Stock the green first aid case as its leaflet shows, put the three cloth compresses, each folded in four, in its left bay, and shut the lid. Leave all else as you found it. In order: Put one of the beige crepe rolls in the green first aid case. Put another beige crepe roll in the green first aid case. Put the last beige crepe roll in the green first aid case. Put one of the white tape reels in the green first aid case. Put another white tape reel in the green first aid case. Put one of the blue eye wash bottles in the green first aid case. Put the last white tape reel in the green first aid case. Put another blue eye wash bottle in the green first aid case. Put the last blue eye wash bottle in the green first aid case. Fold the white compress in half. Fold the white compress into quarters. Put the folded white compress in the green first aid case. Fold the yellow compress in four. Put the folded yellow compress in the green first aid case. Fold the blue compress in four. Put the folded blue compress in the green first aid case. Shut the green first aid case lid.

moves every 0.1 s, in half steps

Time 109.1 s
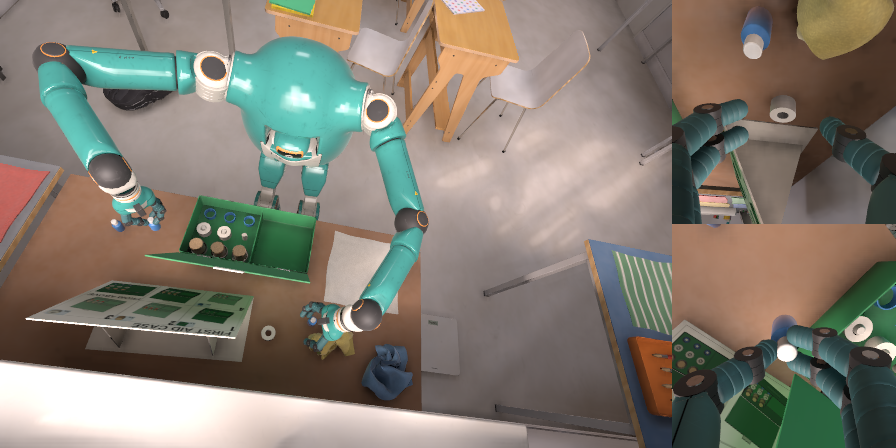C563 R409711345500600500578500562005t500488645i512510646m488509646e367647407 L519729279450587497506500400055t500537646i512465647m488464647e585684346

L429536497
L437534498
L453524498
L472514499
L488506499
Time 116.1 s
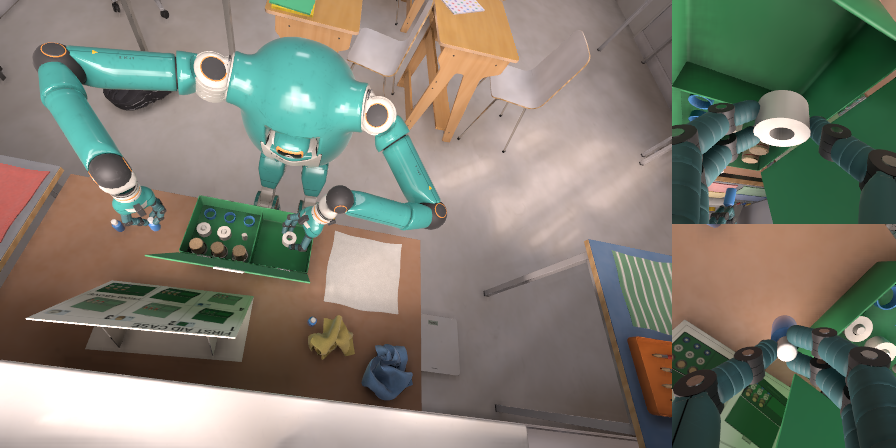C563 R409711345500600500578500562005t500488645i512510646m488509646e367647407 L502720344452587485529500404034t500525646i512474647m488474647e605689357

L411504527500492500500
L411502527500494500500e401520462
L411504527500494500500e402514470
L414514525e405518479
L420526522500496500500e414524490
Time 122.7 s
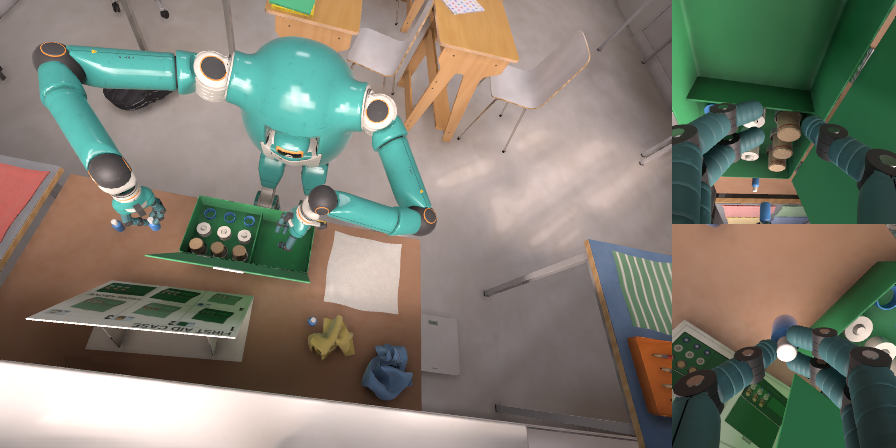C563 R409711345500600500578500562005t500488645i512510646m488509646e367647407 L501716341462592494501493400029t500523645i512476646m488477646e593683349

L586496463493526493500t500502500
L586494463493528491500
L588494463493528491500
L588494463493528491500
L586494463493528491500
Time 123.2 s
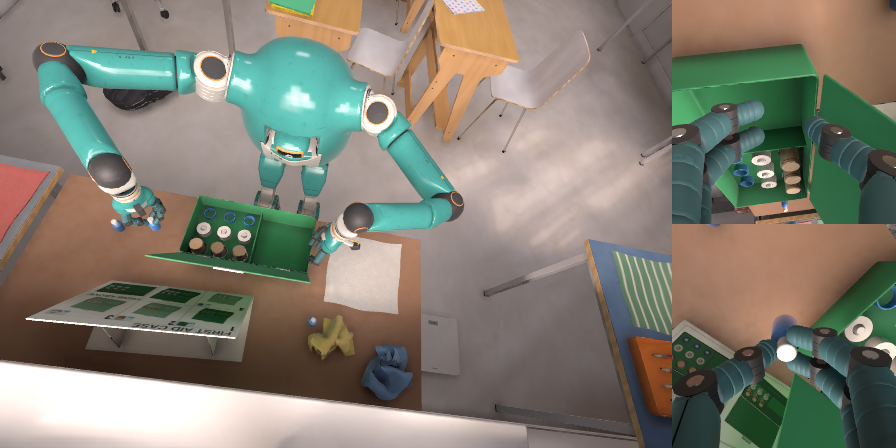C563 R409711345500600500578500562005t500488645i512510646m488509646e367647407 L525715331467594497474488404030t500524645i512477647m488477647e611676358

L584496463493528491500
L572498461493530491500
L555502457493530491500
L530506452491530491500
L512512448491530491500
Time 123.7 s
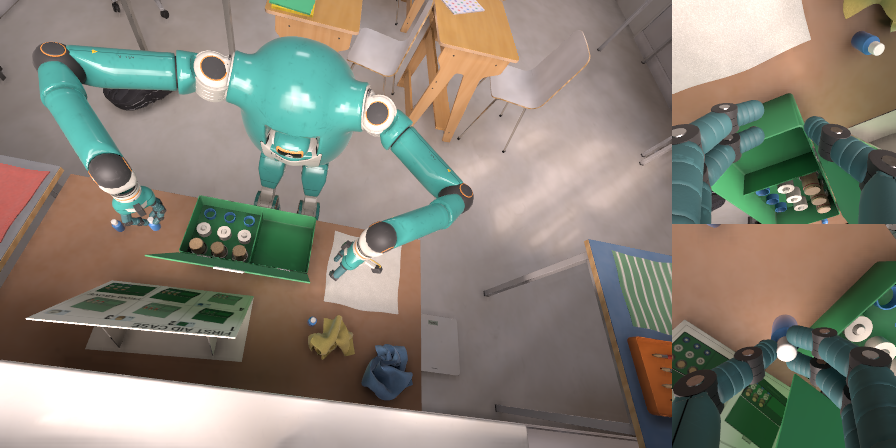C563 R409711345500600500578500562005t500488645i512510646m488509646e367647407 L540715320474597498448484416030t500524645i512477647m488477647e617672362

L499514446491532491500
L497514444489532493500
L497514444489532493500
L497514444489532491500
L495514444489530491500
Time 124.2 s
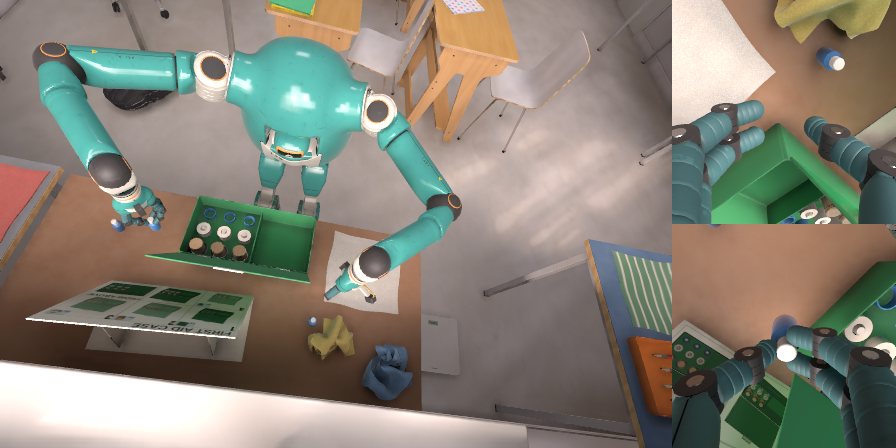C563 R409711345500600500578500562005t500488645i512510646m488509646e367647407 L539719304481598496424483437030t500524645i512477647m488477647e608674355

L495516444491530493500
L485524447491524495500
L474534451494518497500
L463542458496510497500
L457546465
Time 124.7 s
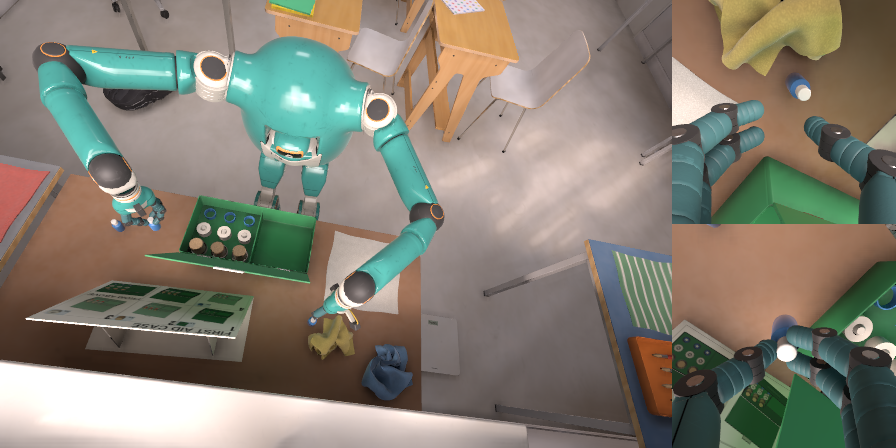C563 R409711345500600500578500562005t500488645i512510646m488509646e367647407 L533728291484599495414483452030t500524645i512477647m488477647e595677348

L467536474
L480522484
L491510493
L498504498
hold
hold
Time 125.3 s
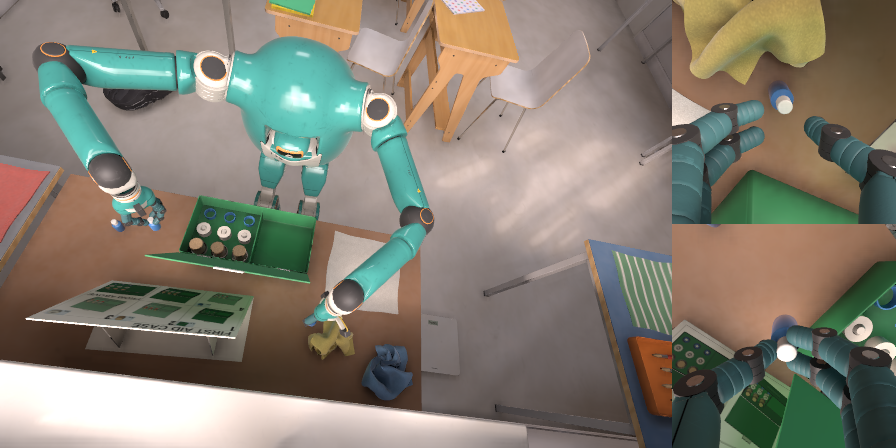C563 R409711345500600500578500562005t500488645i512510646m488509646e367647407 L529732288484599494414483452030t500524645i512477647m488477647e589680346

L498504500500502500500
L496508499500504498500t500497499i500503499m500503499
L494516499501506496500t500498500i500502500m500501500
L492520497501510494500t500497499i500503499m500503499
L492526497499510492500t500494499i500505499m500505499
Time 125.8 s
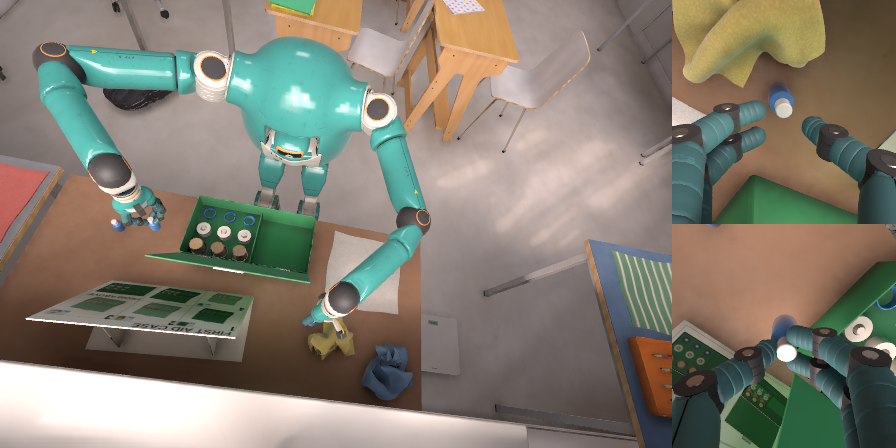C563 R409711345500600500578500562005t500488645i512510646m488509646e367647407 L528735287486599496411486456027t500522645i512479646m488479646e586680345

L492528499499508494500t500499500i500501500m500501500
L496528499500504496500t500502501i500499501m500498501
L498526498500502498500m500497501
L498520500
L498512500i500499500
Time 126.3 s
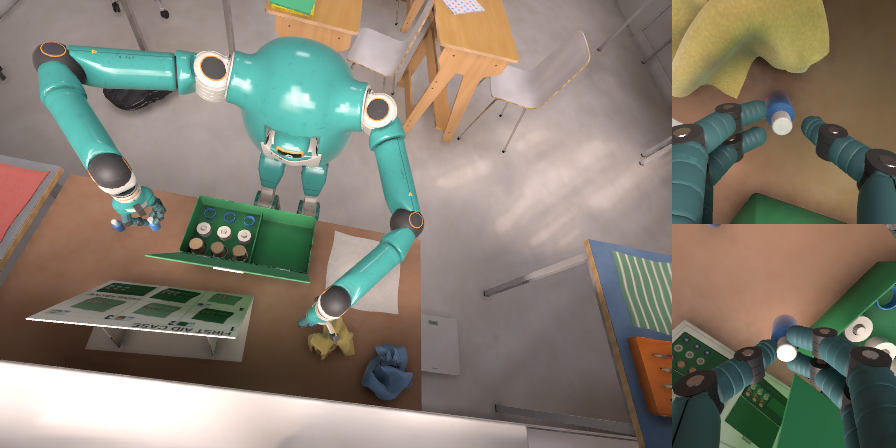C563 R409711345500600500578500562005t500488645i512510646m488509646e367647407 L527742287490599496409489460026t500522645i512479647m488479647e583683345

hold
hold
hold
Lt500496500i500505500m500505500
hold
Lt500496500i500505500m500505500
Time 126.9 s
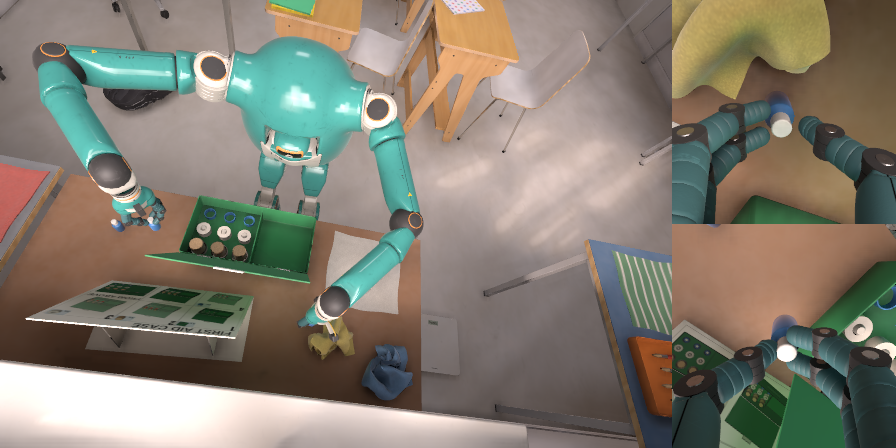C563 R409711345500600500578500562005t500488645i512510646m488509646e367647407 L526743287490599496409489460020t500519645i512483647m488482647e583683345

Lt500496500i500505500m500505500
Lt500496500i500505500m500505500
Lt500496500i500505500m500505500
Lt500496500i500505500m500505500
Lt500496500i500505500m500505500
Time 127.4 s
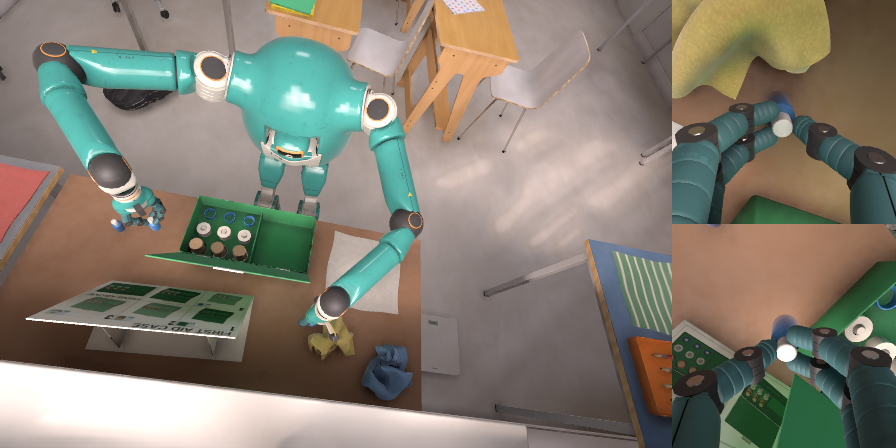C563 R409711345500600500578500562005t500488645i512510646m488509646e367647407 L526743287490599496409489460009t500514645i512489647m488488647e583683345

Lt500501500i500502500m500506500
Lt500497499i500503499m500503499
Lt500493497i500505497m500505497
L500502500t500492497i500504498
hold
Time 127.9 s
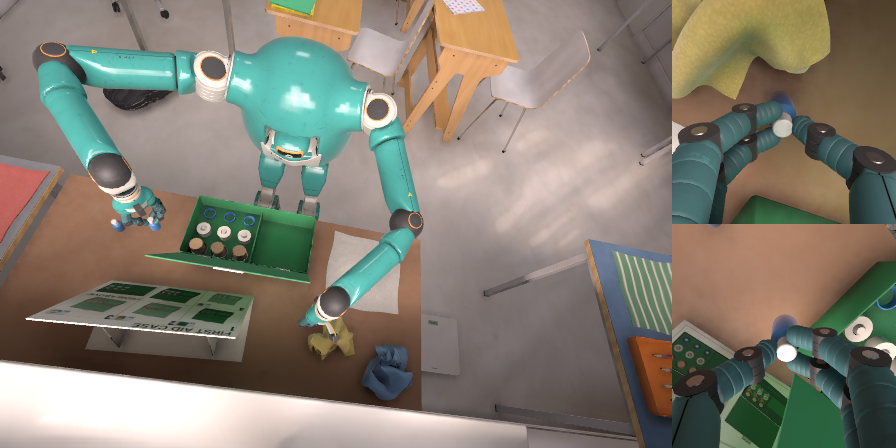C563 R409711345500600500578500562005t500488645i512510646m488509646e367647407 L526743287490599496409489460006t500514645i512490646m488490646e583683345

Lt500493497i500504498m500505498
hold
Li500505498
hold
Lt500493497
hold
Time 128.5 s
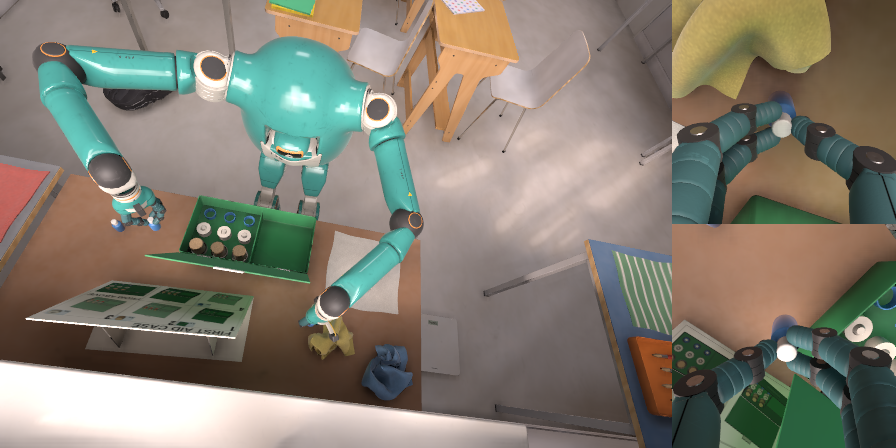C563 R409711345500600500578500562005t500488645i512510646m488509646e367647407 L527743287490599496409489460006t500513645i512490646m488490646e583683345

L502494500t500492497i500506498m500506498
L502484500
L506464501
L511442505
L520432514m500507497
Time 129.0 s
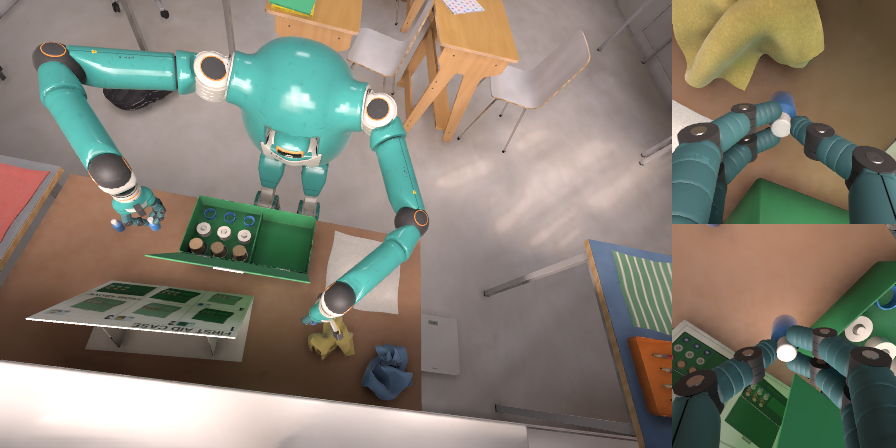C563 R409711345500600500578500562005t500488645i512510646m488509646e367647407 L528733288490599496409489460005t500512645i512490646m488490646e585680345

L530434531
L540440543t500492497i500507497
Ri500497499 L547448555
L540458564
L525466571
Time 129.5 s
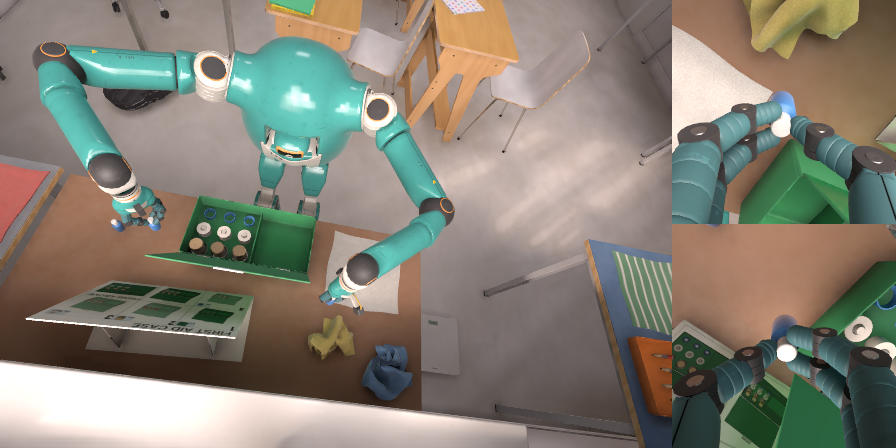C563 R409711345500600500578500562005t500488645i512510646m488509646e367647407 L539719302490599495409489460005t500512645i512490646m488490646e601673351

L503474576
L486484582
L474490586
L468492585
L456494572502502500500
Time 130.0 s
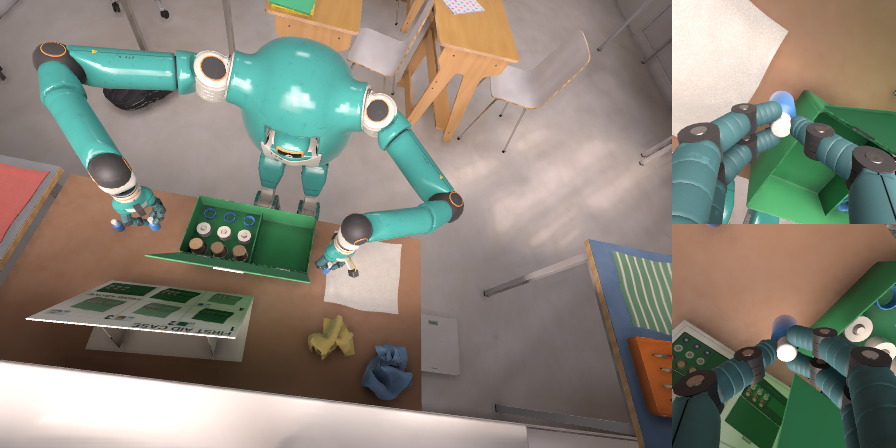C563 R409711345500600500578500562005t500488645i512510646m488509646e367647407 L533715325490599495409489460005t500512645i512490646m488490646e608671355

L438496556502504498500
L424498542502506498500
L415500531504508498500
L414500525504508498500
L418500524502506498500
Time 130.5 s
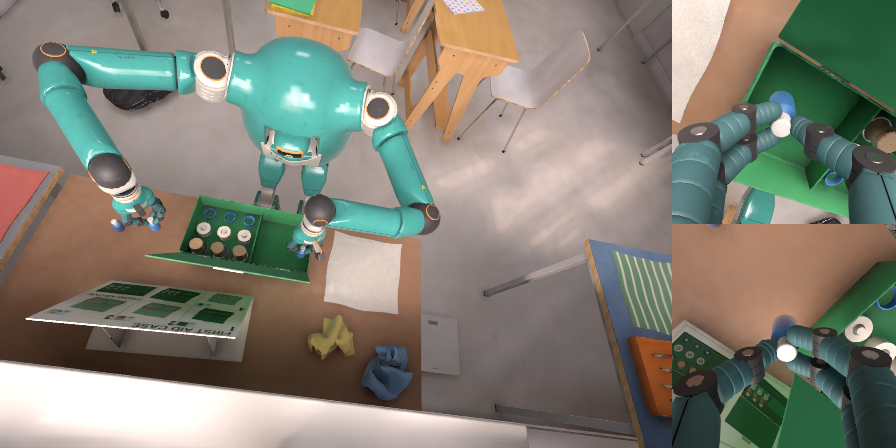C563 R409711345500600500578500562005t500488645i512510646m488509646e367647407 L512715334493600498406492466005t500512645i512490646m488490646e591674346

L436500520500506498500
L457498513
L477500507
hold
L498500500
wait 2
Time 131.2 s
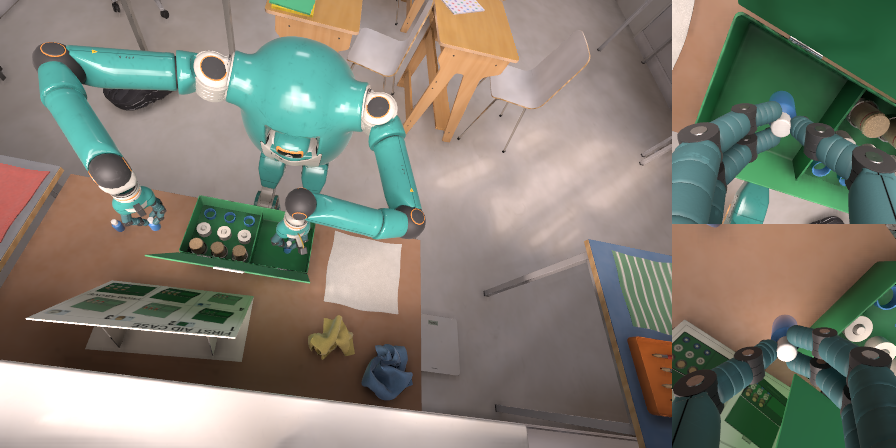C563 R409711345500600500578500562005t500488645i512510646m488509646e367647407 L503715337493600498406493468005t500512645i512490646m488490646e580675342

B496500500
B484500501
B470500501
B463500501
B467500501
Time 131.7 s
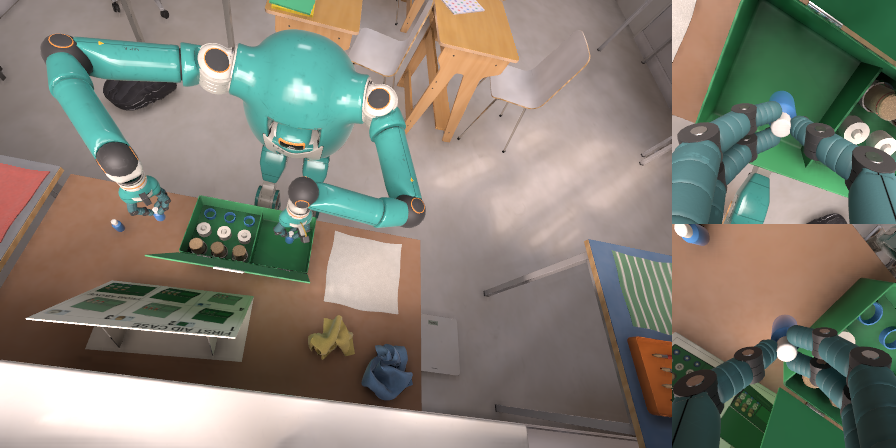C563 R411711356500600500578500562005t500488645i512510646m488509646e369647417 L505715348493600498406493468005t500512645i512490646m488490646e581675353

B481500501
hold
hold
hold
hold
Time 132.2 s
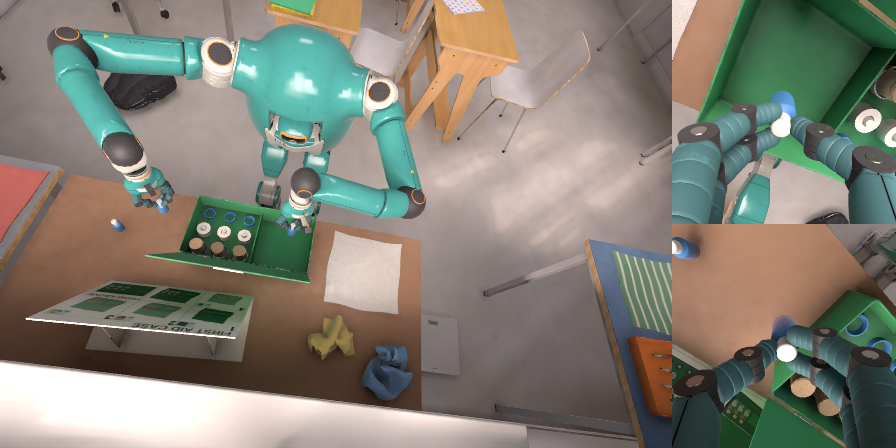C563 R411712360500600500578500563005t500488645i512510646m488509646e369647422 L506715352493600498406493467005t500512645i512490646m488490646e582675358

hold
hold
hold
R506500503500504500500
R517500506500508500500
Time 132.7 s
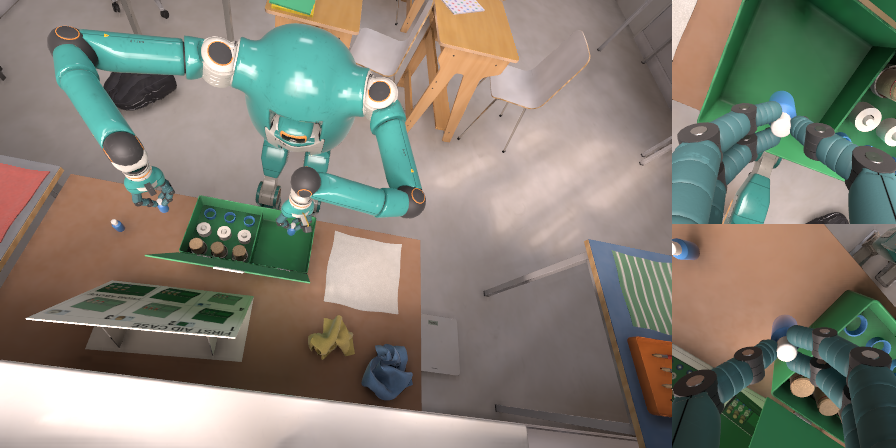C563 R412711360500600500579500562005t500488645i512510646m488509646e369647422 L506715352493600498406493467005t500512645i512490646m488490646e582675358

R533502510500516498500
R546504515500522498500
R554504518500528498500
R559506519500530498500
R559510521500526498500
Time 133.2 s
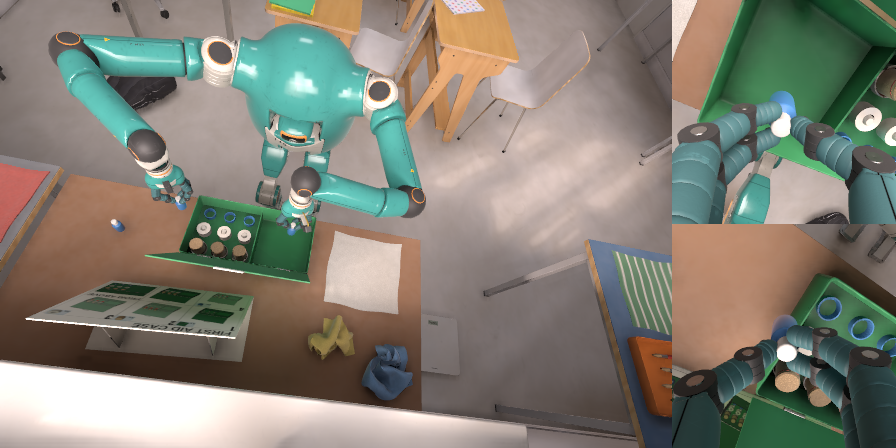C563 R424712365502600500590499543005t500488645i512510646m488509646e370649418 L506715352493600498406493467005t500512645i512490646m488490646e582675358

R559516523500522498500
R551528522500514498500
R541544521500508498500
R528554515
R515556508500500500500
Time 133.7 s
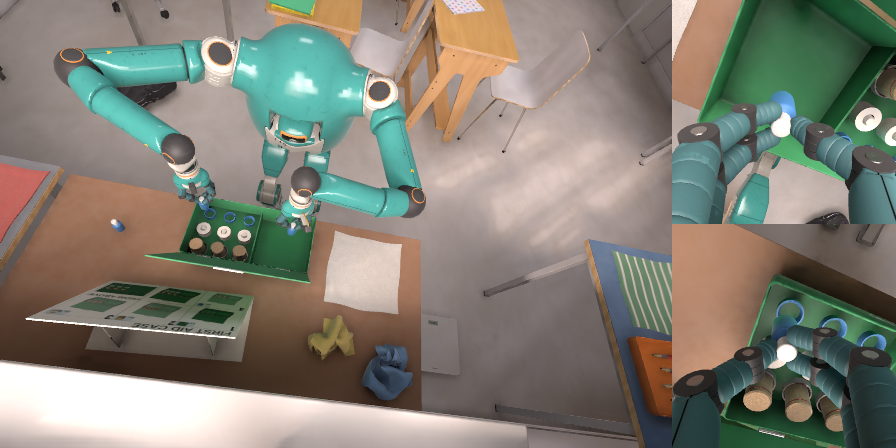C563 R437722370503600499595497532005t500488645i512510646m488509646e372654412 L506715352493600498406493467005t500512645i512490646m488490646e582675358

R507544505e505516489
R504530504e503504494
Re502504498
hold
R498502500
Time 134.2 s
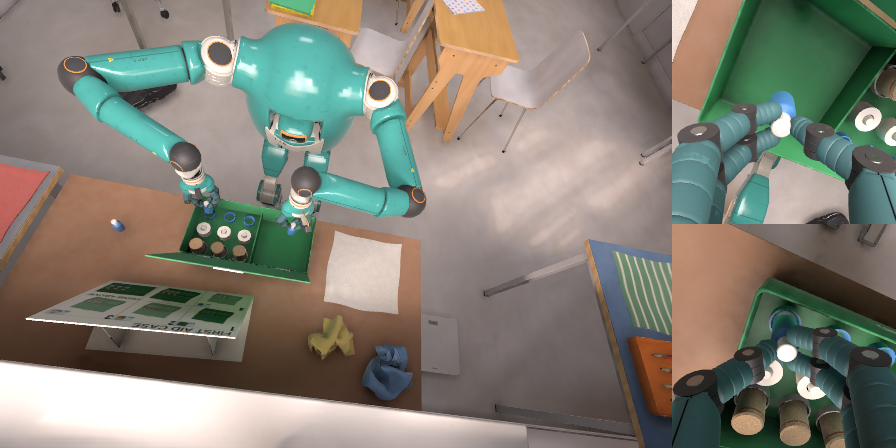C563 R438729371503600500595497532005t500488645i512510646m488509646e373657410 L506715352493600498406493467005t500512645i512490646m488490646e582674358

hold
hold
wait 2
R500500498
R502504498
R504506496
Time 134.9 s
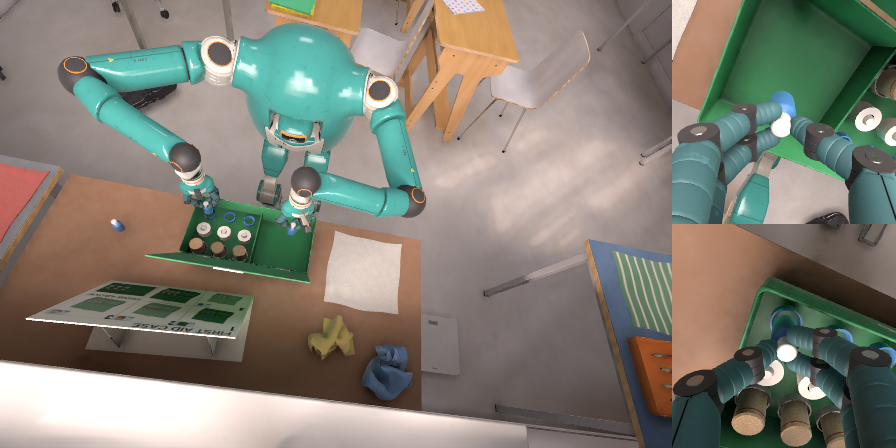C563 R438729371503600499595497532005t500488645i512510646m488509646e373657410 L506715352493600498406493467005t500512645i512490646m488490646e582675358

R504510498
R502510500
R500512500
R500512500
R500512500
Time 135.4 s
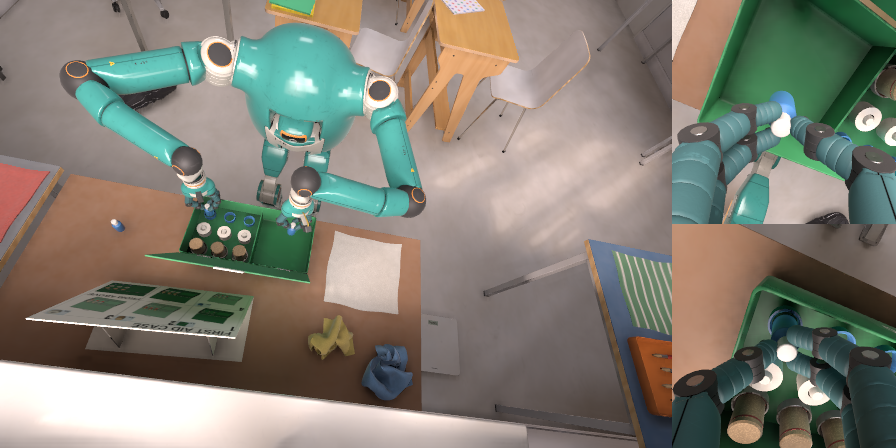C563 R438732370503600499595497532005t500488645i512510646m488509646e374659409 L506715352493600498406493467005t500512645i512490646m488490646e582675358

R500510500
R500510500
R500510500
R500510500
R500508500
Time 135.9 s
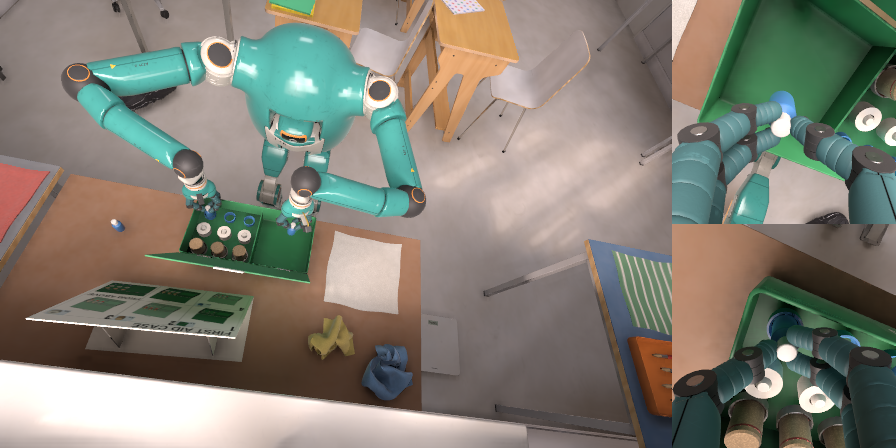C563 R438735370503600499595497532005t500488645i512510646m488509646e374660409 L506715352493600498406493467005t500512645i512490646m488490646e582675358

hold
R500500500
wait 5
Rt500506498i500498499m500492497
Rt500502499i500499500m500497499
Rt500499500i500501500m500501500
Rt500498500i500502500m500502500
Rt500497500i500504500m500503500
Rt500496500i500505500m500504500
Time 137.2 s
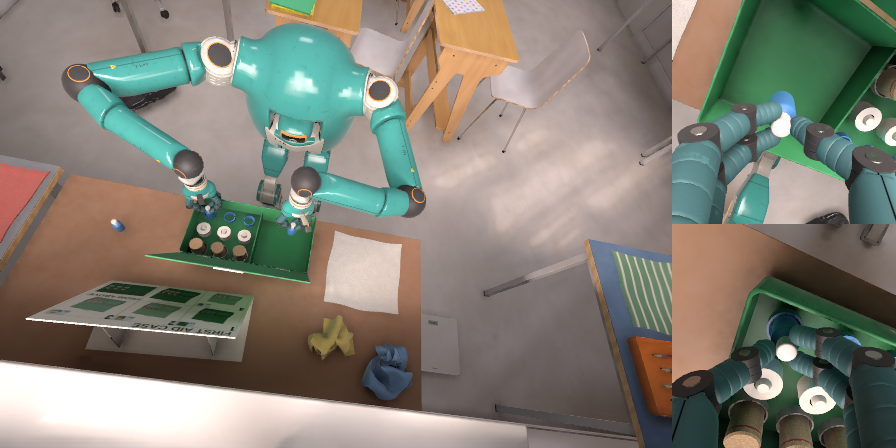C563 R438735370503600499595497532011t500485646i512513646m488512646e374660409 L506715352493600498406493467005t500512645i512490646m488490646e582675358

Rm500504500
Rm500504500
hold
Rm500502500
Ri500501500
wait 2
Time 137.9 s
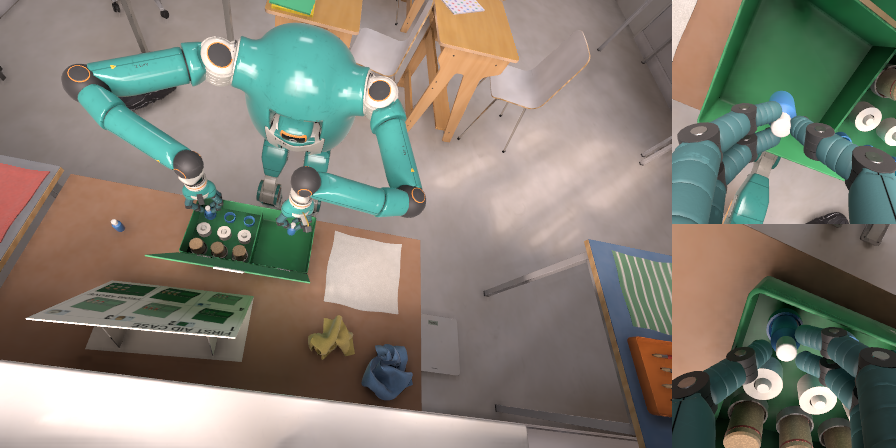C563 R438735370503600499595497532017t500482646i512517646m488516646e374660409 L506715352493600498406493467005t500512645i512490646m488490646e582675358

R500490500 L494500503
R498476500 L487500506500502500500
R494460499 L475500509500504498500e477486493
R487448495 L465500514500506498500e467474490
R465454492500500502500 L460500517500508498500e456478489
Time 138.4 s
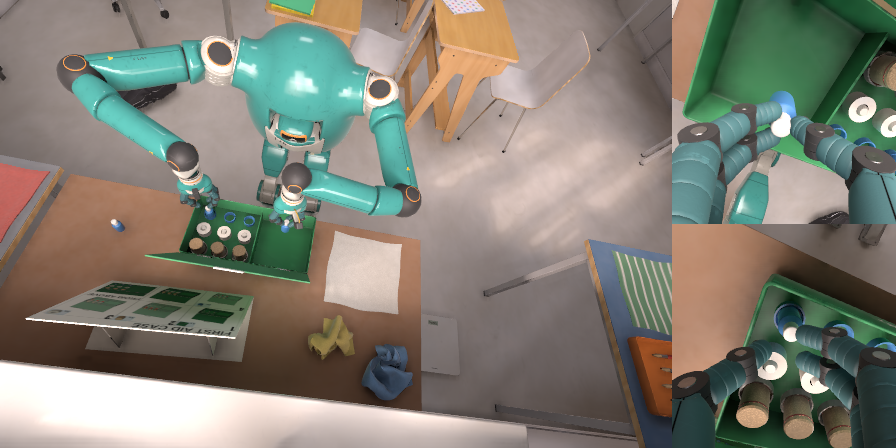C563 R436726370503600499595498532018t500482646i512517646m488516646e373656411 L499715355494600498405494471005t500512645i512490646m488490646e577672357

R442470489t500496500i500504500m500505500 L456502517502508498500
R428482484t500494500i500506500m500507500 L454500518502508498500
R419490483500500502500 L454498518500508496500
R417494484 L454502518500508496500
R417492482500502504500m500501500 L454502518500508498500
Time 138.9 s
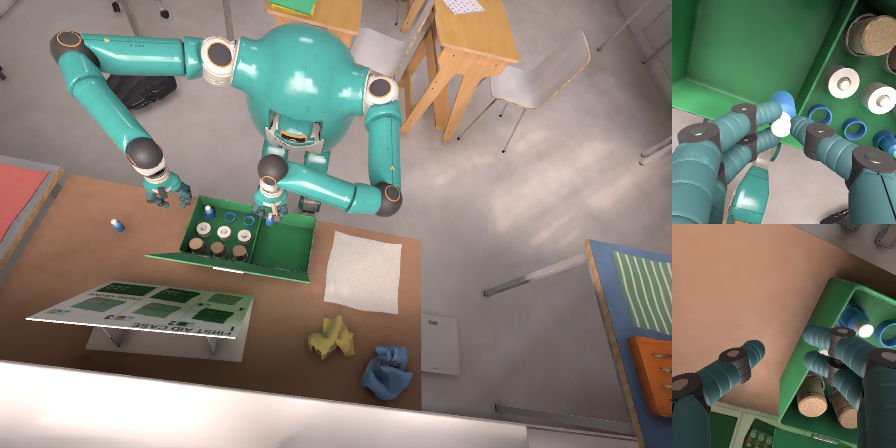C563 R415722365501600499595499532029t500476646i512523646m488523646e369650422 L487715359497600499402497478005t500512645i512490646m488490646e563670355

R417494484 L456500517500508498500
R417496484500500502500 L456500517500508498500
R416500484 L456504519500506498500
R416502484 L456508519500504498500
R416504484 L462514517500504500500
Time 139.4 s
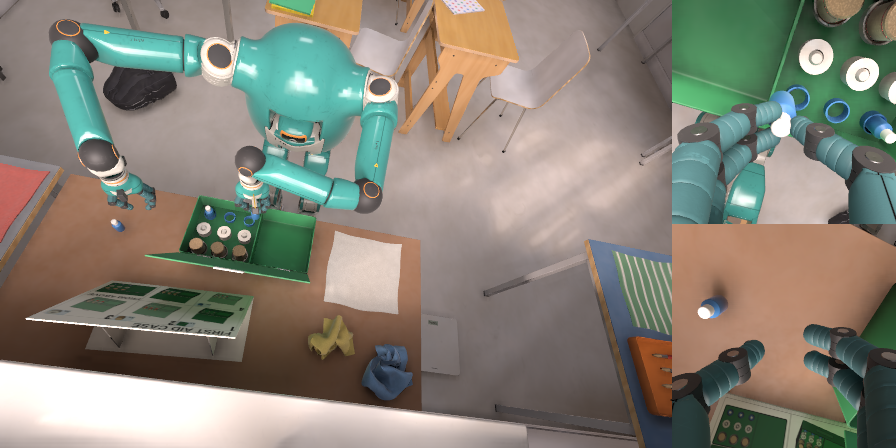C563 R392722360500600500595500532030t500476646i512523646m488523646e367648429 L475716364500600499401499484005t500512645i512490646m488490646e549670356

R418506486 L468522516
R422510485 L477530513
R426516487 L483536508
R440532489e501506492 L489540505
R457544493 L495538505
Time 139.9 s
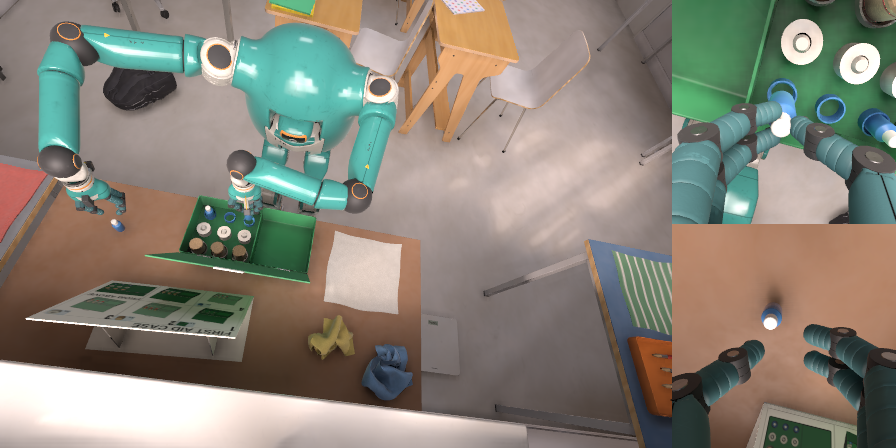C563 R373727356500600500595500532030t500476646i512523646m488523646e367649429 L469726367499600499401499485005t500512645i512490646m488490646e544674357

R475538495 L498528502
R486526498 L500518502
R494512499 L500506500
R498504500 L500502500
hold
hold
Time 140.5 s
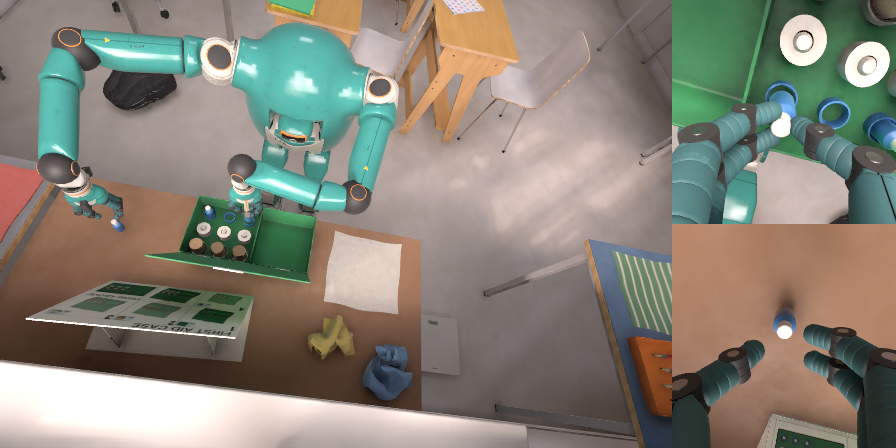C563 R370732355499600500595501532030t500476646i512523646m488523646e367651427 L469729367499600499401499485005t500512645i512490646m488490646e544676358

hold
L500502500
L500504500
L500508502
L500510502
L500510502
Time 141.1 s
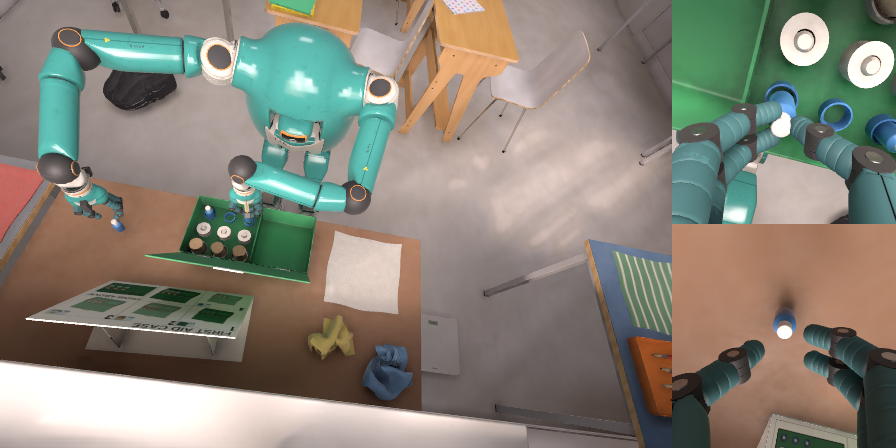C563 R370732355499600500595501532030t500476646i512523646m488523646e367651427 L469731367499600499401499485005t500512645i512490646m488490646e544677358

L500512500
L500512500
L500512500
L500510500
L500510500
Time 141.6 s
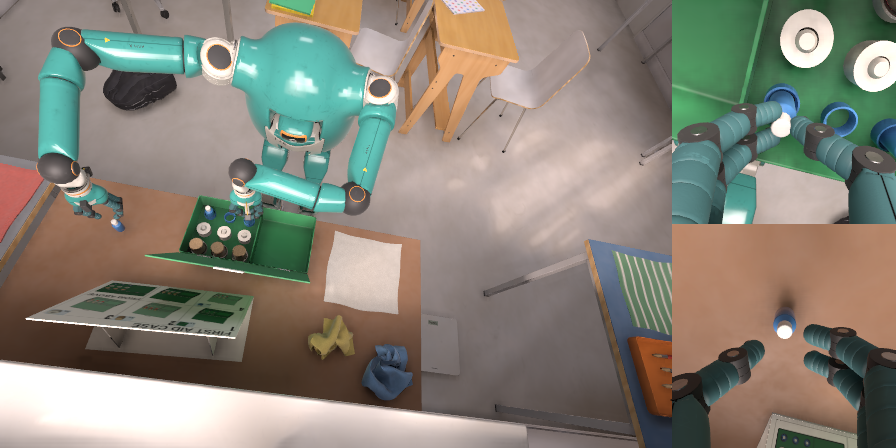C563 R370732355499600500595501532030t500476646i512523646m488523646e367651427 L469734367499600499401499485005t500512645i512490646m488490646e544679358

L500510500
L500510500
L500508500
L500500500
hold
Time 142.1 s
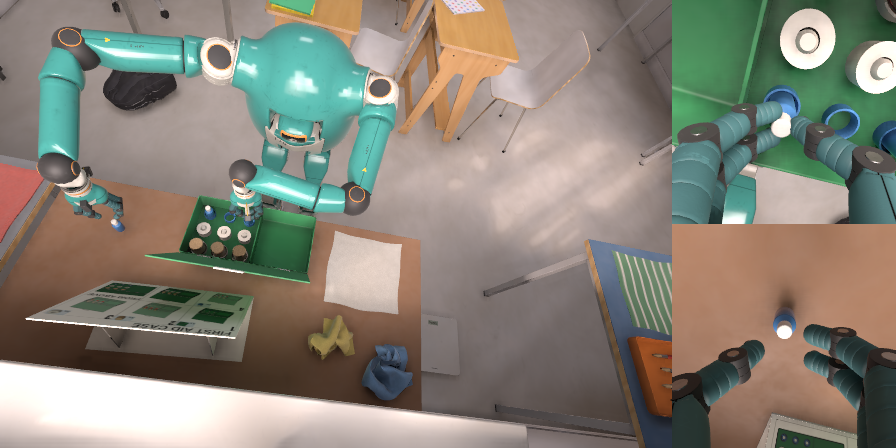C563 R370732355499600500595501532030t500476646i512523646m488523646e367651427 L469735367499600499401499485005t500512645i512490646m488490646e544680359

L500500500
hold
hold
hold
R500506500t500502499 Lt500495498i500504498m500505498
R498512498t500505498i500497499m500497499 Lt500499500i500501500m500501500
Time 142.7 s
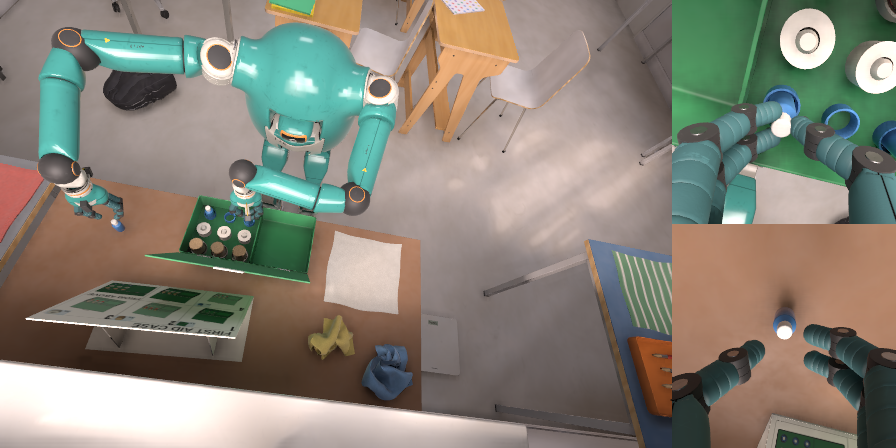C563 R370733355499600500595501532029t500477645i512523646m488523646e367652427 L469735367499600499401499485005t500513645i512490646m488490646e544680358

R498524498t500502500i500499500m500499500 Lt500501500i500499500m500499500
R498532498t500504499i500497499m500497499 Lt500503500i500497500m500497500
R498538498t500506499i500495499m500495499 Lt500504500i500496500m500496500
R498536498t500498501i500500501m500500501
R500526500 Lt500501500
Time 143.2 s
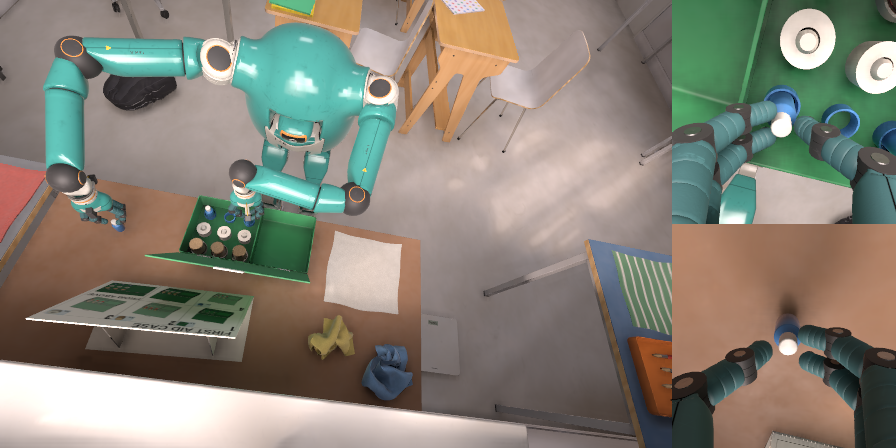C563 R370742355500600500595500532021t500481645i512520646m488520646e367655425 L469735367499600499401499485014t500517645i512486646m488486646e544680358

R500516500 Li500497500m500497500
R500508500 Lt500501500
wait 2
Lm500499500
Rt500505500i500495500m500495500
hold
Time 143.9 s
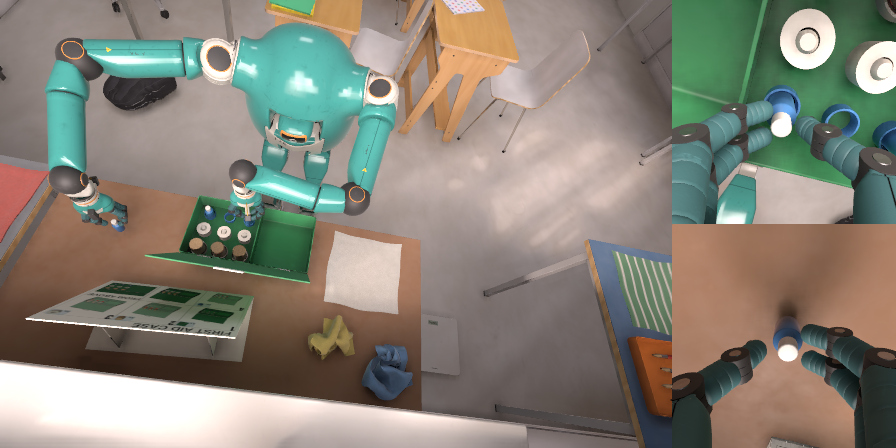C563 R370743355500600500595501532025t500479646i512520647m488521647e367656425 L469735367499600499401499484017t500518645i512484646m488483646e544680358

Rt500505500i500494500m500494500
Rt500505500i500494500m500494500
Rt500505500i500494500m500494500
Rt500505500i500494500m500494500
Rt500505500i500494500m500494500
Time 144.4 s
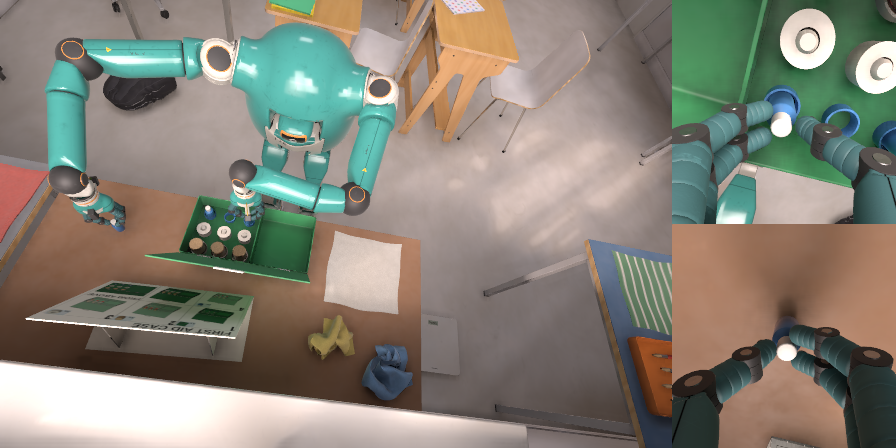C563 R370743355500600500595501532009t500486646i512512647m488512647e367656425 L469735367499600499401499485017t500518645i512484646m488483646e544680358

Rt500501500i500494500m500499500
Rt500503499i500498499m500497499
Rt500507497i500496497m500494497
Rt500509496i500496497m500493497
hold
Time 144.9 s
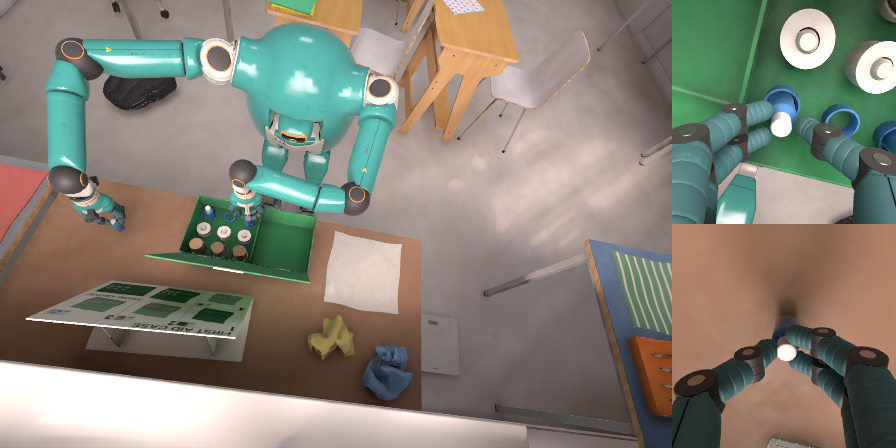C563 R370743355500600500595501532006t500487646i512510647m488511647e367656425 L469735367499600499401499485017t500518645i512484646m488483646e544680358

Ri500494498
hold
hold
R500490500 L500490500
R502476500 L500478500
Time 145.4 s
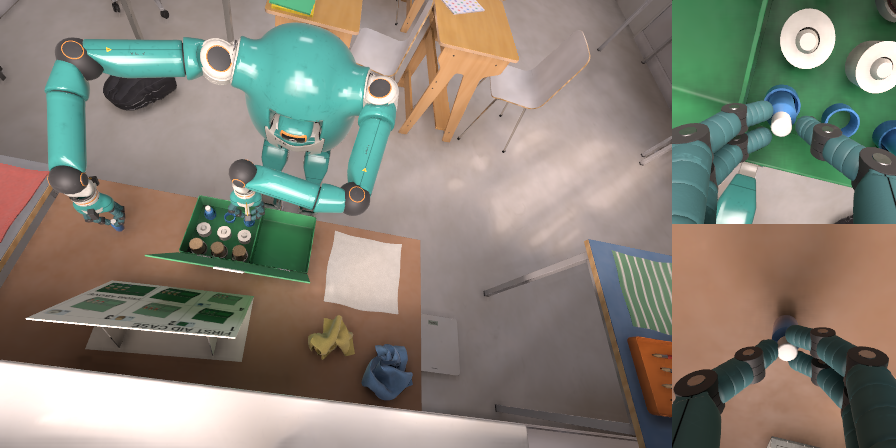C563 R370742355500600500595501532005t500488645i512509647m488511647e367656425 L469734367499600499401499485017t500518645i512484646m488483646e544679358

R502454500 L502460498
R506440501 L506446497500498498500
R518436502502502498500 L517446492502490498500
R535442504 L528456485502482500500t500505500i500495500m500495500
R555456508500504500500 L540468479500476500500t500513500i500486500m500487500
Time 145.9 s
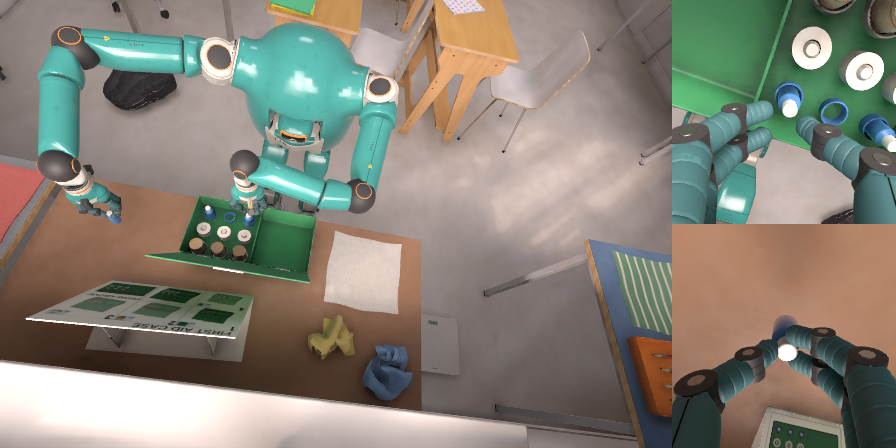C563 R374728355500600500595500531005t500488645i512509647m488511647e367650428 L473722366499600500403499477019t500519645i512483646m488482646e547673357

R572466510500506500500 L548476476500470500500t500515500i500484500m500485500
R578472511500506500500 L552480476502468500500m500488500
R578472509500506500500 L552482476502468498500t500506500e551478492
R578472509500506498500 L552482476500468498500e552464494
R580472511500504498500 L551480474500470500500e550470496
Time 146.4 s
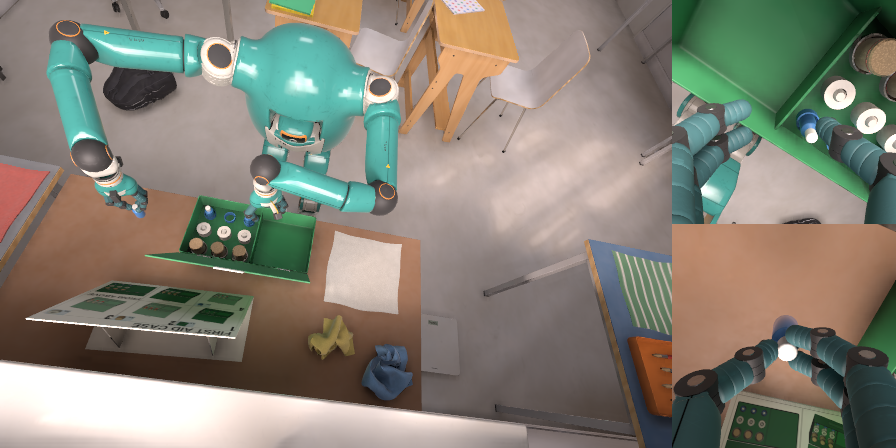C563 R394719359500600499597500526005t500488645i512509647m488511647e367648428 L487716359500600500413500450049t500534645i512467646m488467647e561668355

R582476510500504498500e508494479 L551478474502470500500
R582484510 L552480476502468498500
R582490510500502500500 L551480474500468498500
R582498512 L548484476500468500500
R584498510 L543488475500468500500
